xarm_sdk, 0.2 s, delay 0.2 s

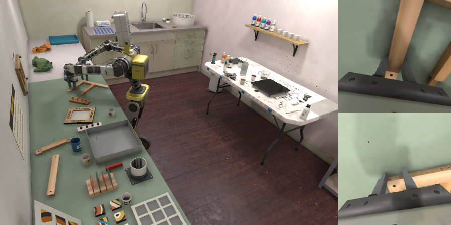R 531 -89 16, 0 0 -100, -99 13 0, 40. L 560 88 16, 1 0 -100, -99 12 -1, 35. Base. Camera -621 1812 1097, 12 -82 -56, -98 -19 6
right.set_servo_cartesian([530.8, -88.7, 15.9, -179.8, -0.2, -97.2])
right.set_gripper_position(312)
left.set_servo_cartesian([559.8, 87.9, 16.1, -179.4, 0.2, -97.0])
left.set_gripper_position(268)
base.move(0.0, 0.0, 0.0)

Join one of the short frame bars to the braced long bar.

right.set_servo_cartesian([530.7, -88.6, 15.9, -180.0, 0.2, -97.2])
left.set_servo_cartesian([559.7, 88.0, 16.1, -179.4, 0.2, -97.0])
left.set_gripper_position(0)
